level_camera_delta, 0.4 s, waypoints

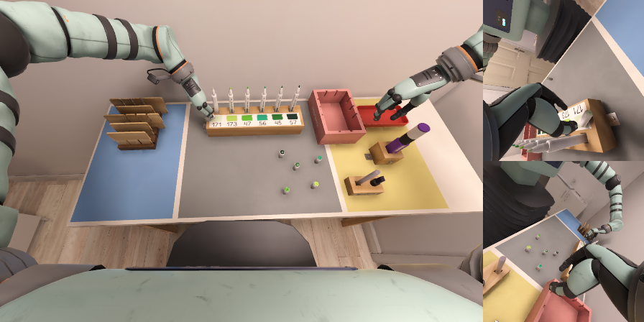R 341 343 281, 3 100 -6, -100 3 -1, 14, tips 13 20 104, 13 58 105, 5 36 62. L -107 451 392, 26 94 21, -53 -4 85, 15, tips 13 -20 104, 12 -59 105, 6 -36 62. Base. Head 0 57. Camera 552, 0 90 43, 100 0 0

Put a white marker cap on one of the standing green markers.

R498500501500500500501t500501500i500500500m500500500 L501530501498500502499t500499500i500501500m500500500 B500500500
